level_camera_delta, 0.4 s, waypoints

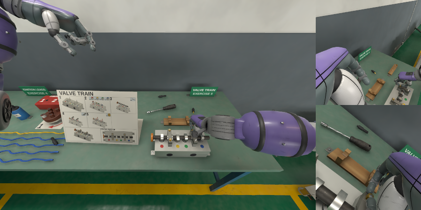R 180 465 313, 0 100 5, -9 -5 99, 0, tips 12 36 106, 19 57 108, 7 45 62, -10 43 56. L -224 86 344, 49 77 -40, -64 0 -77, 25, tips 15 -19 125, 15 -75 125, 6 -43 74, -10 -40 66. Base. Head 0 42. Camera 575, 0 67 74, 100 0 0

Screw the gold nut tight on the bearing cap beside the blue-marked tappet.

R503501500499502500501t500499500i500501500m500500500r500500500 L501500500500500500499t500500500i500500500m500500500r500500500 E500500
